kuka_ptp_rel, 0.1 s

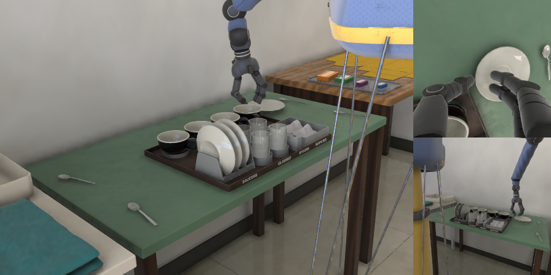R joints 70 75 -114 80 -55 -4 -123, 493 -820 54, -14 -11 -98, -76 -63 18, 32, tips 0 -28 177, 15 26 178, -15 26 178. Torso joints 925. Base. Camera 143 954 618, 27 -89 -37, -96 -27 -5

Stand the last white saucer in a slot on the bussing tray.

PTP_REL {A1 -0.72, A2 -0.62, A3 -0.04, A4 -0.71, A5 0.68, A6 0.22, A7 0.07}
